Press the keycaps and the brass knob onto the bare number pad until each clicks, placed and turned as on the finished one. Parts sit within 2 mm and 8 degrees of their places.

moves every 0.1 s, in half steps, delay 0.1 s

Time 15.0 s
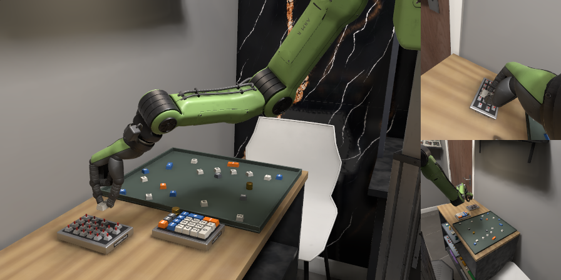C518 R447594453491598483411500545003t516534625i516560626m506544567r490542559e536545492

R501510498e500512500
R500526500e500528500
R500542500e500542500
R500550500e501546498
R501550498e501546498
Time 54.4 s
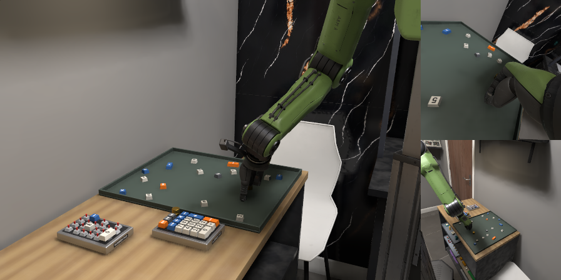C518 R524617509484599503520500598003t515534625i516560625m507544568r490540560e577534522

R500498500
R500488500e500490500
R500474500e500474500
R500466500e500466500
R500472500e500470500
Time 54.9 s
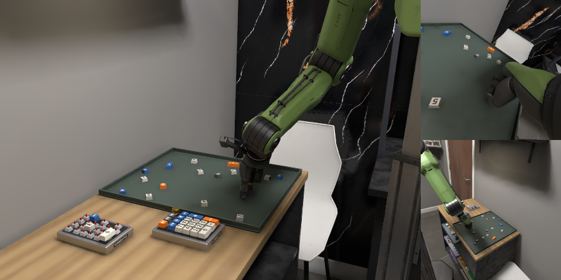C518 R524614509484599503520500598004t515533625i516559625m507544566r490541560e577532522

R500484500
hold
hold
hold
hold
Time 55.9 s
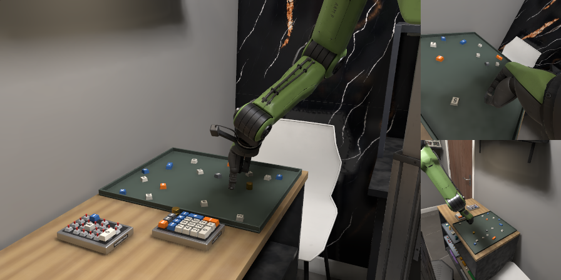C518 R513607506484599500505501600004t515533625i516559625m507544566r490541560e572528523

R396492467497466498500
R394498467496468499500
R392502466494470501500
R392502466496470502500
R392502466497468500500
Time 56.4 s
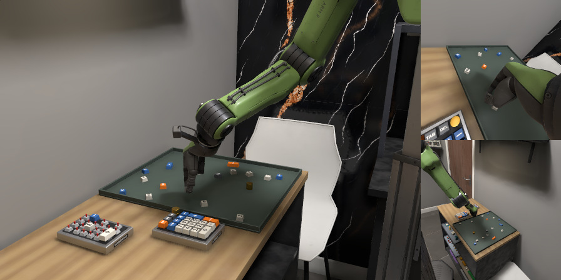C518 R485606496487599492476504597004t515533625i516559625m507544566r490541560e557531515

R394498463497466500500
R397496460497464500500
R398490458498462503500
R398484455499464504500
R399482454499464504500
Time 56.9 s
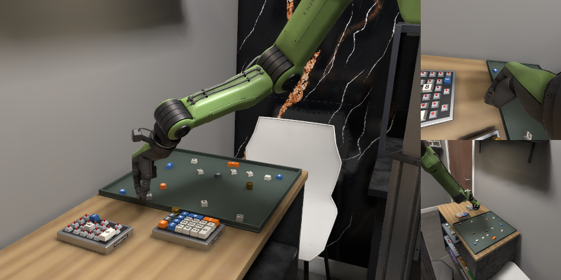C518 R457605485490599486446506584004t515533625i516559625m507544566r490541560e542533503

R400482452499466504500
R403488452501464506500
R409494451501464506500
R425510454501464506500
R445522457502466504500
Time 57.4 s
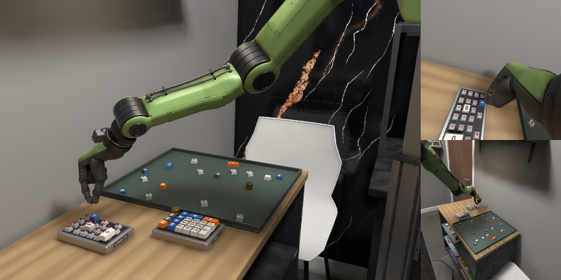C518 R431602472491598484422503562004t515533625i516559625m507544566r490541560e525530486

R468524467502474504500
R486520476500482503500
R496518489500490503500
R500514497500496500500t502506498r500501499
R502508501
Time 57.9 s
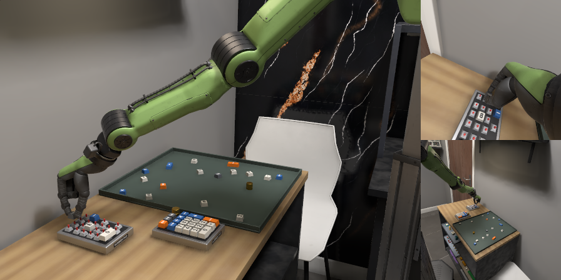C518 R425608465492598483411501546004t515533625i516559625m507544566r490541560e515524473

R500504500500500500500
hold
hold
R503500500502496501500
R503502500503492502500
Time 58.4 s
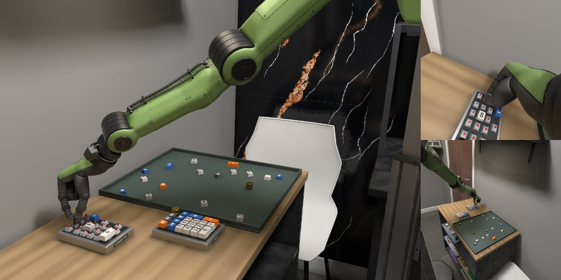C518 R425609465493598483411501546003t516534624i516560625m507544566r490542559e513523471

R503504500t500505499
R500504500
R500504500
hold
hold
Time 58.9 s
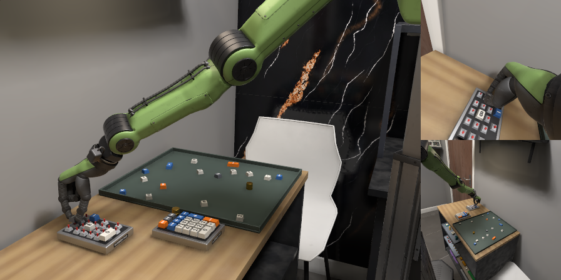C518 R425610466492598484410500543004t516533625i516559625m507544566r490542559e514523471

hold
Rt500503499i500497499
Rt500500499i500499500
Rt500498500i500502500
Rt500497500i500503500
Rt500497500i500504500
Rt500497500
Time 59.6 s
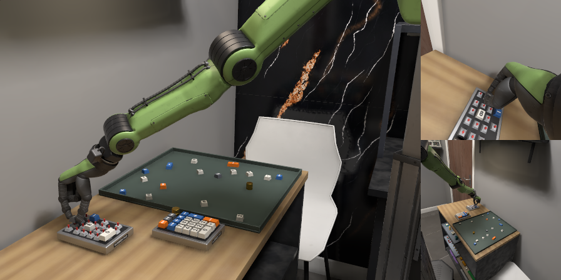C518 R425610466492598484410500543006t516531624i516561625m507544566r490542559e514523471

Rm500500502r500499504
Rm500501504r500499505
Ri499501500m499500504r500499505
Rm499501504r500499504
R500496500
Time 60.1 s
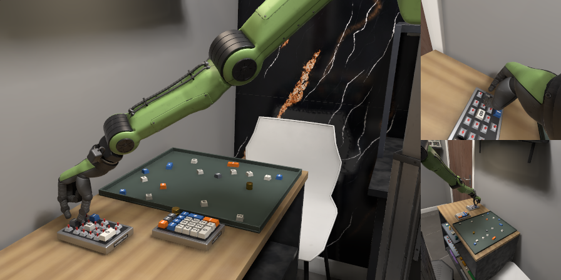C518 R425610466492598484410500543011t515529624i516564626m507544569r490541563e514523471

R500492500m500500502
R501492498m500500502
hold
Rt500501500m500500502
hold
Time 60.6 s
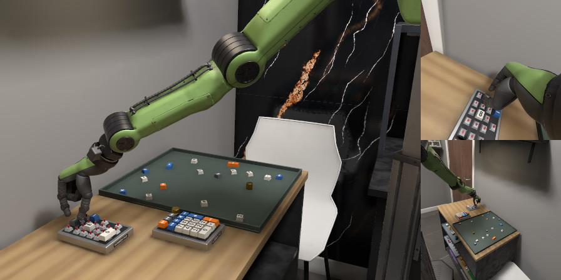C518 R426609466492598484410500543011t515529624i515565626m506544573r490540566e515525473

hold
hold
R500498500
hold
hold
R501500498
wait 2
R507498498502504491500
R513496493504508485500
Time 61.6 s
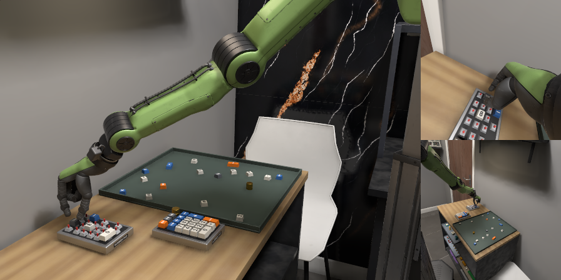C518 R426609465493598484410500543010t516529624i515565626m506544574r490540566e515525473

R514496488502510481500
R515500491502510481500
R509500495503506487500
hold
hold
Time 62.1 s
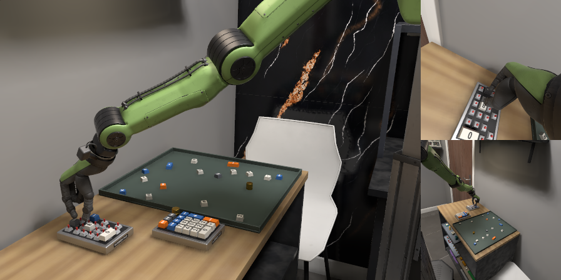C518 R429608463505599487414511550010t516529624i515565626m506544574r490540566e513523469

hold
hold
R498506499e498504499
R500514500e498512499
R500516500e500516500
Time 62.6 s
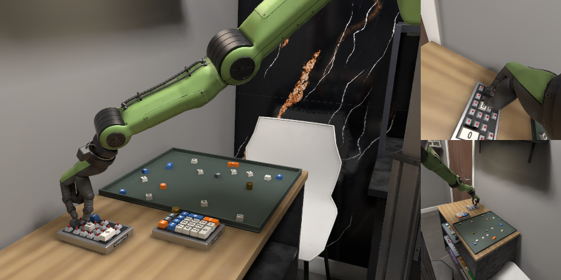C518 R429609464505599487414511550010t516529624i515564625m506544574r490540566e512523469

Re501510498
hold
hold
R504504498t500498500i500504501
R504494498501502498500i499505501
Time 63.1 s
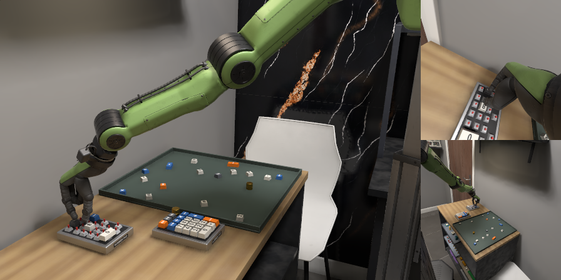C518 R429610464504599487414510550009t516529624i515563625m506544574r490540566e513525469

R501486498503502500500i500505501
R500478503502502501500
R503474515502506507500i500500499
R507472536501510511500i500499499
R522478563502514514500
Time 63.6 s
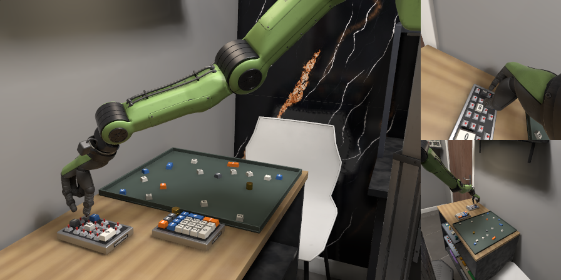C518 R429605466501599489416507553013t515528624i515567625m506544574r490540566e517529475

R536484584502518517500
R546498594502518514500
R550510595501516511500
R554518593500514510500
R558522591500514510500
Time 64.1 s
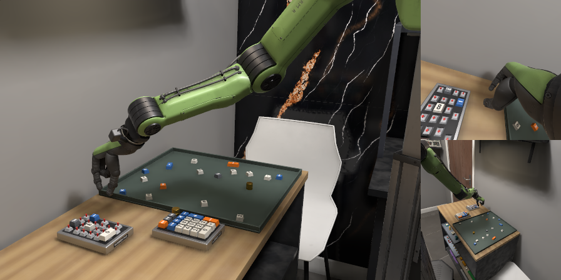C518 R439603489487599491424496565013t515528624i515566625m506544574r490540566e530532497

R559524590499514507500
R562522589498514506500
R563514588497514508500
R566508587495514506500
R566498587498516506500
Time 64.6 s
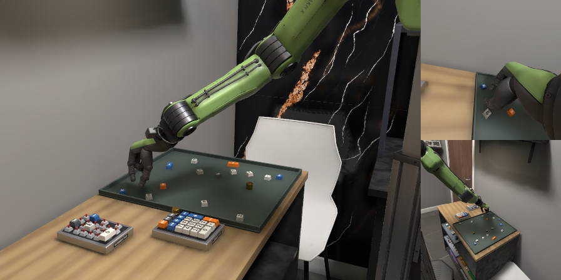C518 R455608513479597491434493574013t515528624i515566625m506544574r490540566e542527517

R566490587499516504500
R566486585500514503500
R569486584499514502500
R574490581497516500500
R578498576496518499500
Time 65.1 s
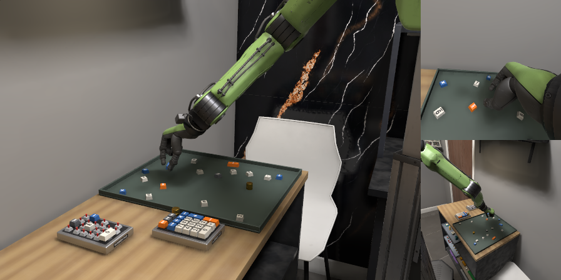C518 R473605536475597493445492583013t515528624i515566625m506544574r490540566e550512534

R580514570494520498500
R580526563492522497500
R570530547492520497500
R551526532494514498500
R527520514496508499500
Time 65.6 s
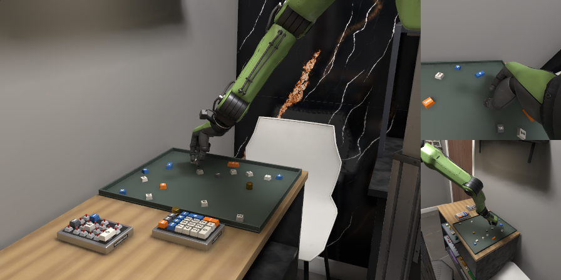C518 R492610552475596491460498592013t515528624i515566625m506544574r490540566e556505541

R510516503
hold
hold
hold
R502506501501502498500
R502514501
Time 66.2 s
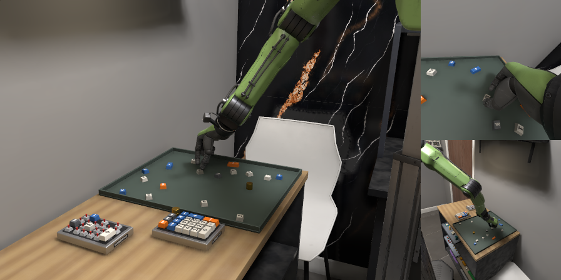C518 R494612553475596490462500593013t515528624i515566625m506544574r490540566e559507540

R500518500
R498516499500502500500
R500514500
R500510500
R500504500500500500500
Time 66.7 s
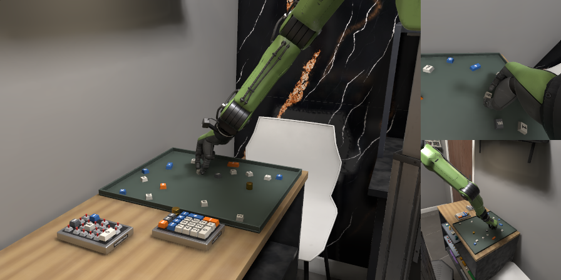C518 R494616554476597491464500593013t515528624i515566625m506544574r490540566e560512537

hold
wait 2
Rt500504500i500497500
hold
Rt500504500i500497500
Rt499504500i500496500
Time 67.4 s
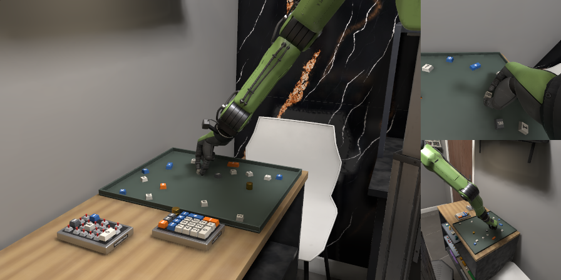C518 R494617554476597491464500593009t516530624i515564625m506544574r490540566e560513537

Rt499504500
Rt499504500i500496500
Rt501500500i500499500
Rt501504499i501496499m500499499r500500499
Rt501505498i501495498m500500497r500500497
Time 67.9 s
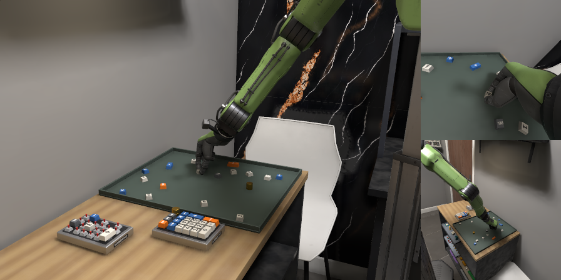C518 R494617554476597491464500593005t515533625i515561626m506544574r490540566e560513537

Rt500507498i501494498
Rm500500497r500500497
Rm500500497r500500497
Rm500500497
Rm500500497r500501498
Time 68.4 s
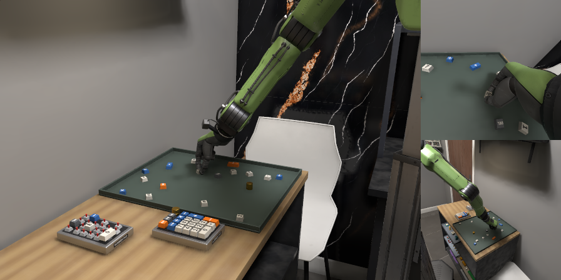C518 R494617554476597491464500593003t515534624i516560625m506544570r490540561e560513537

hold
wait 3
R501492498
R501484498
R500478500502500501500
R497476498500498503500
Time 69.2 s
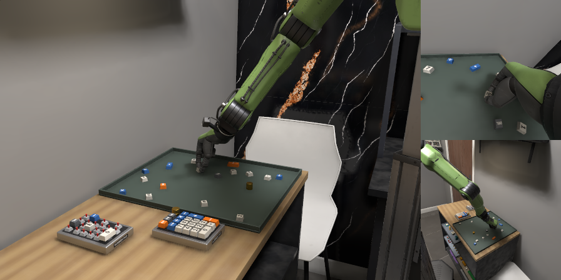C518 R494615554476597491464500593003t515534624i516560625m506544567r490541560e560511538

R481472488496488502500
R467466477493478502500
R455462460489470501500
R449462445487466500500
R448466434484464500500
